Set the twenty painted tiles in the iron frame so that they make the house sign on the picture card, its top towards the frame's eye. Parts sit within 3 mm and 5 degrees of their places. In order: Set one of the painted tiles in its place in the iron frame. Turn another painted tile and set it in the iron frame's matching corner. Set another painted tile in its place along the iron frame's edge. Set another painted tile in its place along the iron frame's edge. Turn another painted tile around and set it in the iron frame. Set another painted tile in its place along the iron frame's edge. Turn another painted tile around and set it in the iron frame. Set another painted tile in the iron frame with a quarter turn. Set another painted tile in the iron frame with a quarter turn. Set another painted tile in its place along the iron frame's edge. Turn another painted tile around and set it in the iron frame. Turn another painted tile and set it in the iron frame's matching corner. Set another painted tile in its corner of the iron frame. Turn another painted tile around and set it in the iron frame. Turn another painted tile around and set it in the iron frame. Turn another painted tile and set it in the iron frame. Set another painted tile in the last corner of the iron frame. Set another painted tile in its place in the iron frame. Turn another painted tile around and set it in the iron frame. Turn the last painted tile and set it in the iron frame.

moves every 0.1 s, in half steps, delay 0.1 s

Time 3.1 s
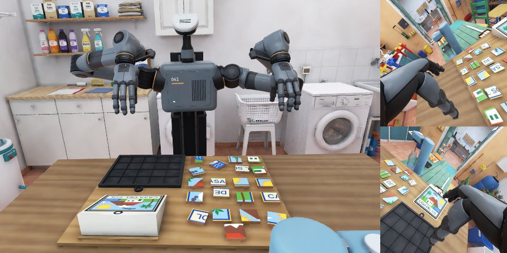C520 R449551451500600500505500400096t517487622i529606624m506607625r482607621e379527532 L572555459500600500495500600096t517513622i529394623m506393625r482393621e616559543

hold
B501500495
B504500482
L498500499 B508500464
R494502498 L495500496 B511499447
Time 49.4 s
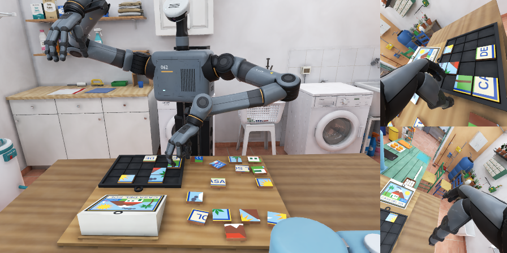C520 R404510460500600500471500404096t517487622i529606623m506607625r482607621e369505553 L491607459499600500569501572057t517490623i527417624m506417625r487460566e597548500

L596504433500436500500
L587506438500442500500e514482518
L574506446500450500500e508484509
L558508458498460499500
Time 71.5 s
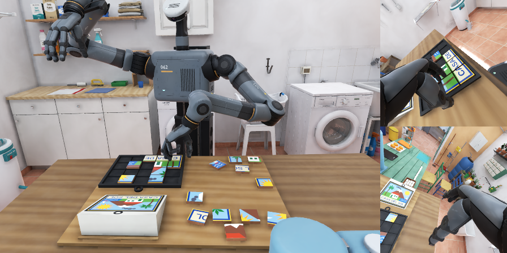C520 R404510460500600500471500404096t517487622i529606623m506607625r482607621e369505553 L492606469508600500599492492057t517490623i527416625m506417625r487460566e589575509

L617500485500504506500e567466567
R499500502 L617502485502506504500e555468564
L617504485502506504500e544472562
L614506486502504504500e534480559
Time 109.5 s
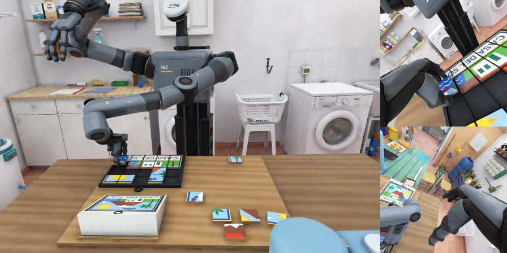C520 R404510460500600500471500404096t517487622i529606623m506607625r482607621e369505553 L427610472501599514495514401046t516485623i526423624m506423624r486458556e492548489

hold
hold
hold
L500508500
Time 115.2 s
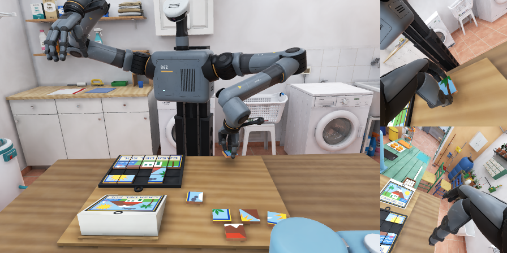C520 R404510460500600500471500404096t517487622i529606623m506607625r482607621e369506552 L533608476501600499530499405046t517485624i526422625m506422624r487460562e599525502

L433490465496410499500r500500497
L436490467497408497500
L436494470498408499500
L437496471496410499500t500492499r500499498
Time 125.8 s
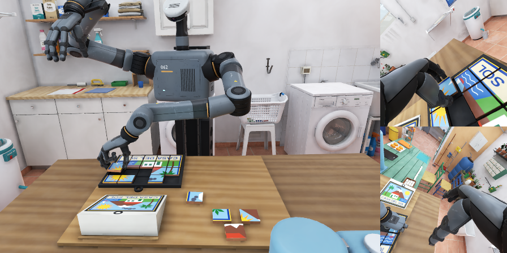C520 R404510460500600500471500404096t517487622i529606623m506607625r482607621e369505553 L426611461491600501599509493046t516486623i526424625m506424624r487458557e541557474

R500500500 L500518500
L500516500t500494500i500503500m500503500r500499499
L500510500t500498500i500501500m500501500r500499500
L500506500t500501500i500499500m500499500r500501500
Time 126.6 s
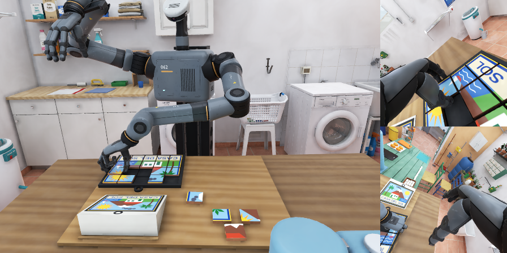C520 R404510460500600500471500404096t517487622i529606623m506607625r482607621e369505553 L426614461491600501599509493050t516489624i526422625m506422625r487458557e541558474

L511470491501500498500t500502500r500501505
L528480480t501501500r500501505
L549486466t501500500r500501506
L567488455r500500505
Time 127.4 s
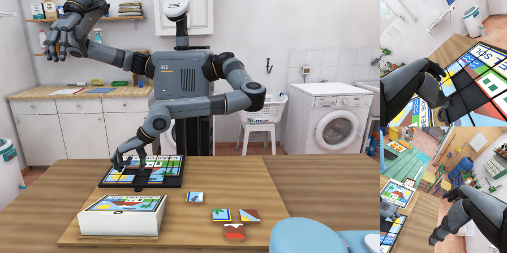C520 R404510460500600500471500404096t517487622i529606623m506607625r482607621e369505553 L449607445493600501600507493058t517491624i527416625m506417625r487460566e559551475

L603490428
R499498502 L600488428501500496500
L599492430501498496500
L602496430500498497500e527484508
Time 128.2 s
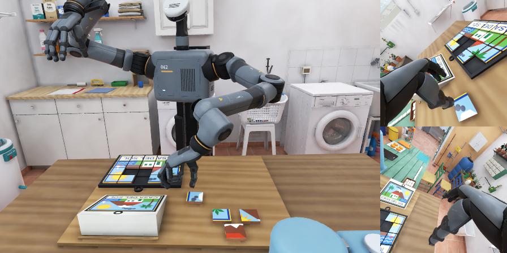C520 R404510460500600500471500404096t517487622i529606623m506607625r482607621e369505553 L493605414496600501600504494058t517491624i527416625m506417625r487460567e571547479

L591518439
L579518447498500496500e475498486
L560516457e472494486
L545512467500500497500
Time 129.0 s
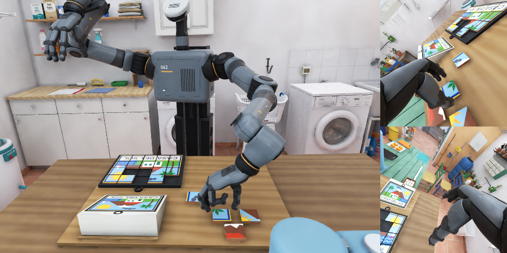C520 R404510460500600500471500404096t517487622i529606623m506607625r482607621e369505553 L517611397499600501600501494058t517491624i527416625m506417625r487460567e562548475

hold
R500500500
hold
hold
L500514500501502498500
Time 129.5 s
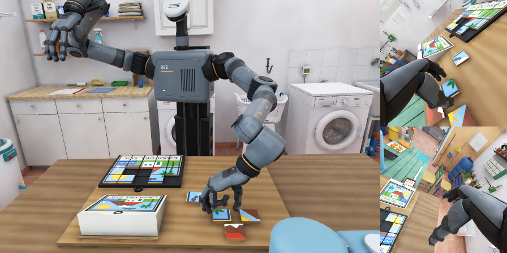C520 R404510460500600500471500404096t517487622i529606623m506607625r482607621e369505553 L517612397499600500600501495058t517491624i527416625m506417625r487460567e563548476

L498526499t500497500i500502500m500502500
L496528499t500496500
L496520499t500498500
L500512500t500495500i500505500m500505500
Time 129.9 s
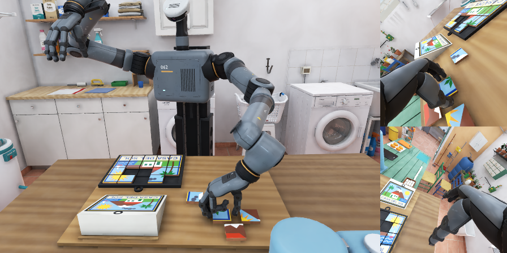C520 R404510460500600500471500404096t517487622i529606623m506607625r482607621e369505553 L517617396500600501600500494053t517488624i527418625m506418625r487460567e559550475

Lm500505500
L502506501i500505500m500505500
L500504500t500499500i500501500m500501500
L500490500t500495500i500501500m500501500r500500499
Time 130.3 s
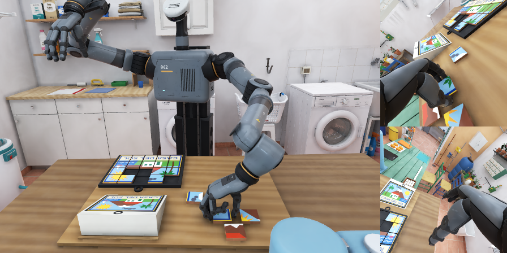C520 R404510460500600500471500404096t517487622i529606623m506607625r482607621e369505553 L517617397500600501600500494048t517487624i526422625m506422625r487460567e559550475

L499474502t501491499i500503499m500503499r500500497
L489458512
L478454528t500492499i500505500m500505499r500500497
L463464548500500503500r500500497
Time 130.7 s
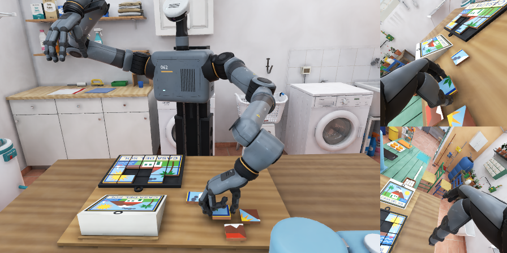C520 R404510459500600500471500404096t517487622i529606623m506607625r482607621e369505553 L515611398500600501600500494046t517485624i526422624m506422624r487460564e566548477

L448476566r500500497e558488525
L434488584500500503500r500500497e555488525
L423492597502500504500e548490527
L417496603500500506500t501492499i500504499r500499497
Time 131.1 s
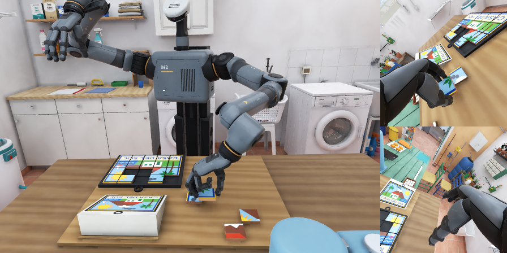C520 R404510460500600500471500404096t517487622i529606623m506607625r482607621e369505552 L501606417498600501600502495046t517485623i526423625m506423625r487460560e578546482

L417498603
L424502596502500504500
L434504581502500504500r500499499
L450508563
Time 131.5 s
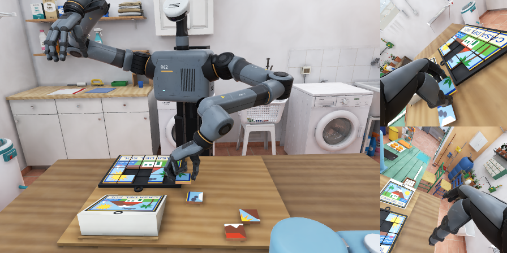C520 R404510460500600500471500404096t517487622i529606623m506607625r482607621e369505553 L486607435496600501600504495046t517485623i526423625m506423625r487459558e581546485

L465512546500500503500
L478516528e498502499
L488518516
L495510506
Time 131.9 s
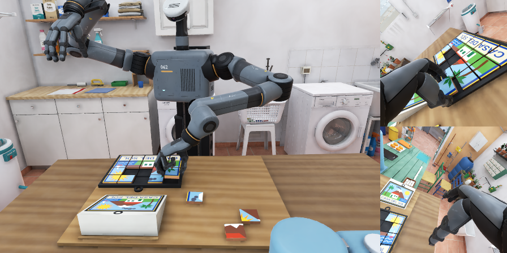C520 R404510460500600500471500404096t517487622i529606623m506607625r482607621e369506552 L479610444494600501600506495046t517485623i526423625m506423625r487458557e581547485

hold
hold
hold
hold
L499506502499502502500
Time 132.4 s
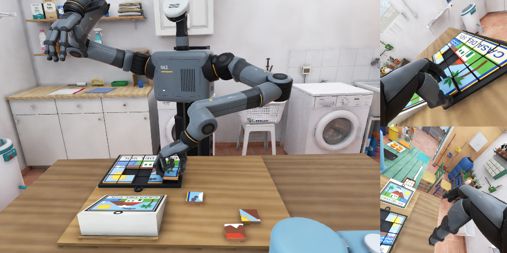C520 R404510460500600500471500404096t517487622i529606623m506607625r482607621e369506552 L479610444494600501600506495046t517485623i526423625m506423625r487458557e581547485

L497512503497504500500
L497514503
L499510502t501494500i500503500m500503500r500499499
L500508500t500498500i500501500m500501500r500500499
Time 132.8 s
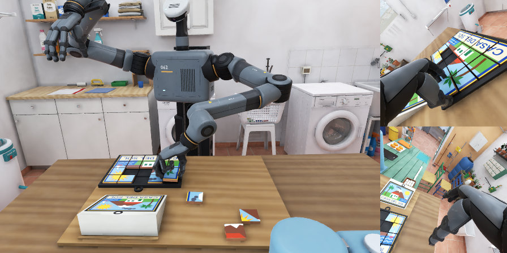C520 R404510460500600500471500404096t517487622i529606623m506607625r482607621e369506552 L478613445494600500600506493046t517485623i526423625m506423625r486458557e580549485

L500506500t500501500i500499500m500499500r500501500
Lt500501500i500499500m500499500r500501501
L500500500t500502500i500498500m500498500
L500486500t500503500i500497500m500498500
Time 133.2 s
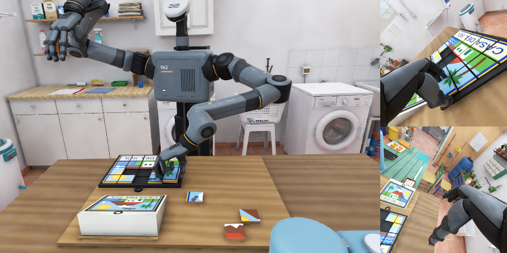C520 R404510460500600500471500404096t517487622i529606623m506607625r482607621e369506552 L478613445494600500600506493049t517487624i526421625m506421625r487458557e580549485

L504470498t500505500i500496500m500496500
L515468489t500503500m500496500r500501503
L527476478t500501500i500498500r500501505
L547484462r500501505
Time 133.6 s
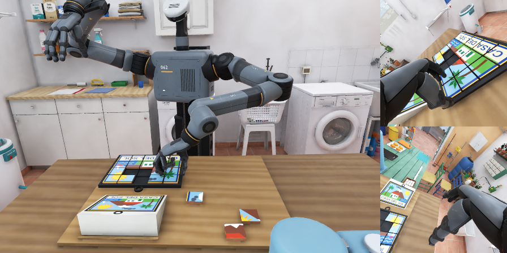C520 R404510460500600500471500404096t517487622i529606623m506607625r482607621e369506552 L481608442494600500600506493057t517490624i527417625m506417625r487459560e582546485

L564490445501500498500r500500506
L583494429501498496500
L595496419r500500503e506488502
L601498416500500497500
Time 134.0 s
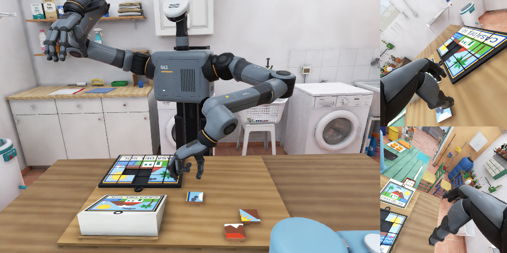C520 R404510460500600500471500404096t517487622i529606623m506607625r482607621e369505553 L498606428496600500600504494057t517490624i527417625m506417625r487459566e584544487

L602498414500500497500
L601502416501500496500
L597506417
L589510423501500496500
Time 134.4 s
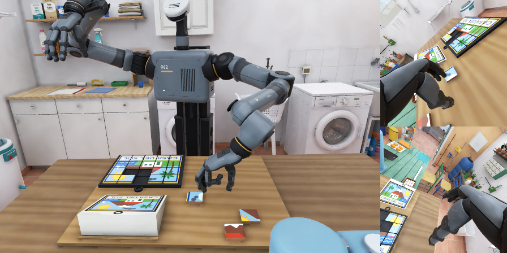C520 R404510460500600500471500404096t517487622i529606623m506607625r482607621e369505553 L520607409497600501600503494057t517490624i527417625m506417625r487460566e580545484

L579510434
L563512449
L546514463498500496500
L527516476
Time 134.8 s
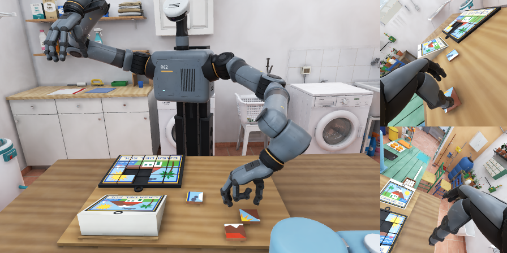C520 R404510460500600500471500404096t517487622i529606623m506607625r482607621e369505553 L534609398499600501600501493057t517490624i527417625m506417625r487460566e569547478

L515516486
L507512495
L504506498
hold
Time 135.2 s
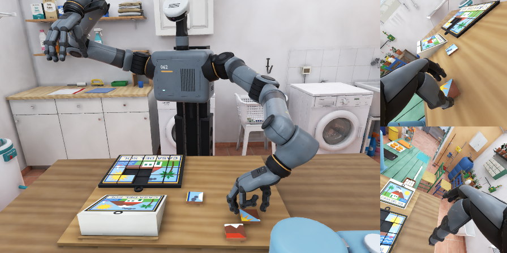C520 R404510460500600500471500404096t517487622i529606623m506607625r482607621e369505553 L536612396500600501600500493057t517490624i527417625m506417625r487460566e565547476

hold
hold
R500500500 L500514500501498498500
L501526498t500499500
L501526498t500495500i500502500m500502499
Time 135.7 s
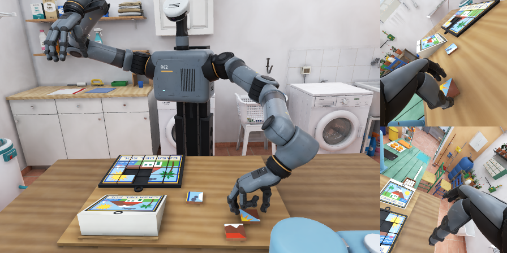C520 R404510460500600500471500404096t517487622i529606623m506607625r482607621e369505553 L536614396500600501600500494057t517490624i527417625m506417625r487460566e562548475

L498518499t500497500m500502500
L500512500t500495500i500505500m500505500
Lt500496500i500505500m500505500
R500500500 L500506500i500505500m500505500
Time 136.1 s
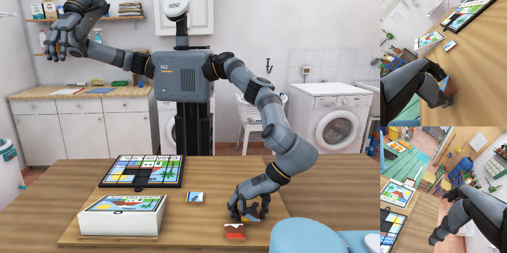C520 R404510460500600500471500404096t517487622i529606623m506607625r482607621e369505553 L536617395500600501600500494051t517487624i527420625m506419624r487460566e560549475

L500504500t500501500i500504500m500504500
L503492500t500496500i500501500m500501500
L502476501t501491499i500502499m500501499r500500497e524486503
L488460508502500501500
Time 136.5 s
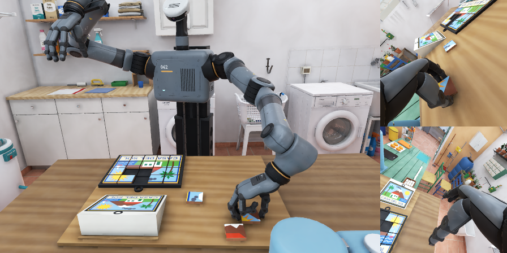C520 R404510460500600500471500404096t517487622i529606623m506607625r482607621e369505553 L536616395500600501600500494048t517486624i526422625m506422625r487460566e562548475

L473456519t501491499i500504499m500504499r500500497
L450468533500500503500t500493499i500505500r500500497
L429480544499500504500r500500497
L412488558499500504500r500500497e550496525
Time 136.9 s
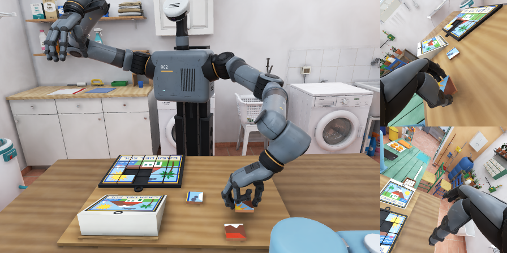C520 R404510460500600500471500404096t517487622i529606623m506607625r482607621e369505553 L528609401499600502600501494046t517484623i526422624m506422624r487459562e574546480

L399490566500500506500r500500497e538494520
L391492572500500506500e523496513
L388492572500500506500r500499498
L391494572500500506500
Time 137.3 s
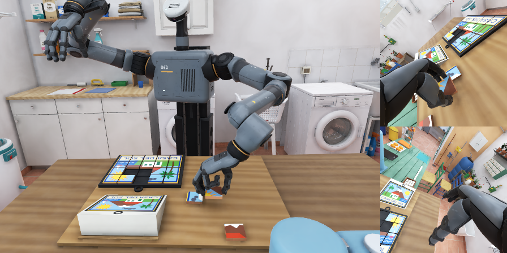C520 R404510460500600500471500404096t517487622i529606623m506607625r482607621e369505552 L506607415496600501600504495046t516485623i526422625m506422624r487459559e579545483

L391496572500502506500
L391498572500502506500r500499499e487506494
L394498572500500506500e481504488
L394498572500500506500e477506487
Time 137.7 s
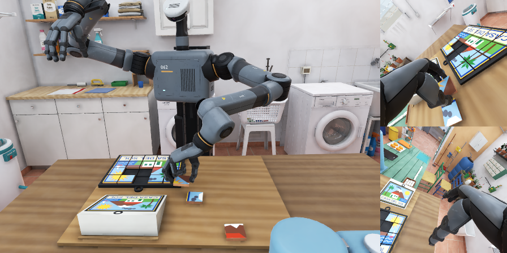C520 R404510460500600500471500404096t517487622i529606623m506607625r482607621e369505553 L483606431493600501600507494046t516485623i526422625m506422624r487458557e577546482

L391500572500500506500
L391502572500500506500
L395504570500500506500
L405506563499500504500
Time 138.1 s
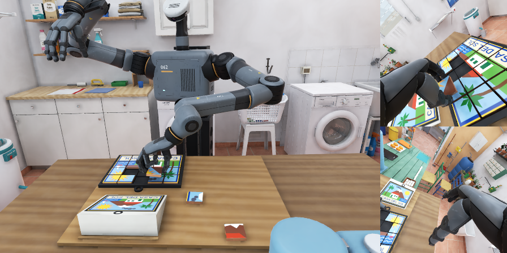C520 R404510460500600500471500404096t517487622i529606623m506607625r482607621e369505553 L460606446489599502599511495046t516485623i526422625m506422624r487458557e568550478

L417506555499500504500
L435506544499500504500
L454508534e470512495
L473512522e481508497
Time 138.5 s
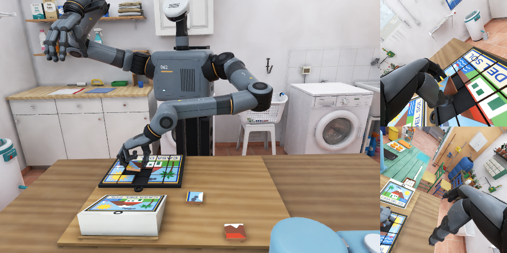C520 R404510460500600500471500404096t517487622i529606623m506607625r482607621e369505553 L442608458487599501599513495046t516485623i526422625m506422624r487458557e558554476

L485512511e492508501
L495510503500500503500e496506502
hold
hold
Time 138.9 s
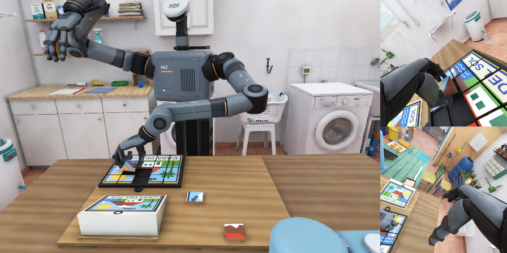C520 R404510460500600500471500404096t517487622i529606623m506607625r482607621e369505553 L440610460486599501599514495046t516485623i526422625m506422624r487458557e557556476

hold
hold
L500506503498498499500
L502516504498496499500
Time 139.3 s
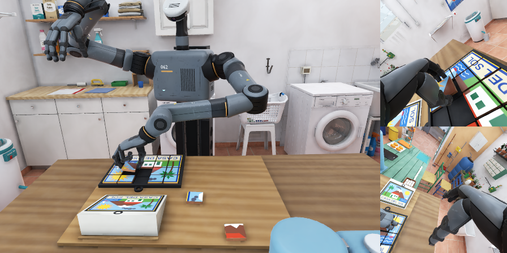C520 R404510460500600500471500404096t517487622i529606623m506607625r482607621e369505553 L440611460486599501599514496046t516485623i526422625m506422624r487458557e557556476

L500518503
L500516500t501494500i500503500m500503500
L500512500t500498500i500501500m500501500
L502508501t500501500i500499500m500499500
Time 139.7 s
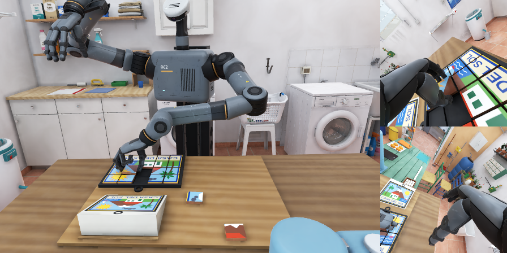C520 R404510460500600500471500404096t517487622i529606623m506607625r482607621e369505553 L440614460486599500599514496047t516485623i526422625m506422624r487458557e557558477

Lt500501500
L500498500t500502500i500498500m500498500
L500484500t500502500i500497500m500497500
L501468498t500503500i500496500m500496500
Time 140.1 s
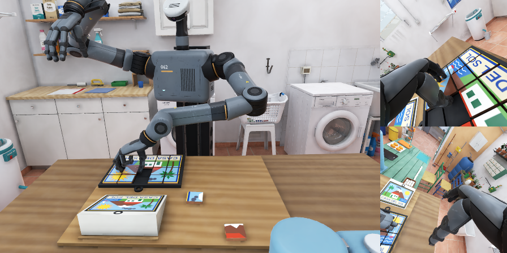C520 R404510460500600500471500404096t517487622i529606623m506607625r482607621e369505553 L440613460486599500599514496051t516487623i527420625m506420624r487458557e557557477

L512468489501494498500r500501505
L525478477501486498500
L543486460500476497500r500501505
L560490444500468497500r500501505
